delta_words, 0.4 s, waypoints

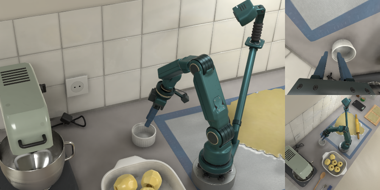R 50 1147 1350, -34 94 5, -15 0 -99, 31. Camera 1210, 1 61 80, 100 -2 0

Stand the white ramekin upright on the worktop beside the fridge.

R left 10 down 28 away 1 tipaway 0 close 9
